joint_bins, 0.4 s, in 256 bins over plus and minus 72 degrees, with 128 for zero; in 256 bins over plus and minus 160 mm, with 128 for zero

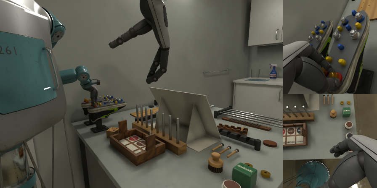R joints 84 18 -70 82 -84 95 -115, 413 -6 424, -72 23 -65, 69 19 -69, 96, tips 15 -12 123, 21 106 124, 4 106 125. L joints -46 2 49 135 2 -83 65, 57 533 185, 0 0 -100, 10 -99 0, 3, tips 15 -33 124, 16 -58 125, 6 -44 69. Torso joints 478. Base. Camera 482 -394 416, -13 97 -18, 99 13 -4

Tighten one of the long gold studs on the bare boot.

128 128 128 128 128 128 128 255 128 128 128 128 128 128 128 128 128 96 139 132 117 179 186 69 0 128 128 128 128 128 128 128 128 125 127 128 128 128
